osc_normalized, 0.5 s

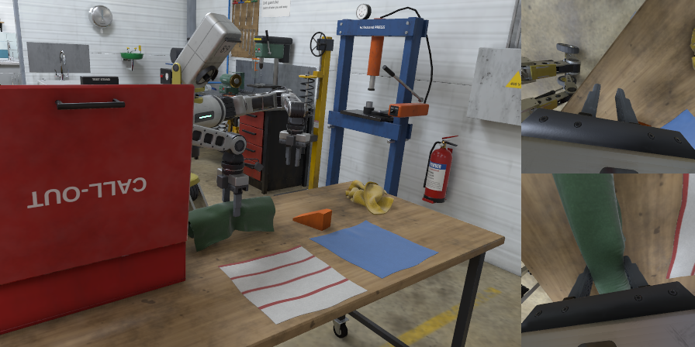R 365 -211 90, 0 0 -100, 89 -45 0, 51. L 366 244 144, 0 0 -100, 100 0 0, 28. Base. Camera 999 -1259 573, -44 85 -28, 88 47 5

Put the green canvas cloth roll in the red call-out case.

[-0.013, -0.018, 0.057, 0.000, 0.000, -0.021, 0.23, 0.000, 0.000, 0.000, 0.000, 0.000, 0.000, 0.49, 0.000, 0.000, 0.000]
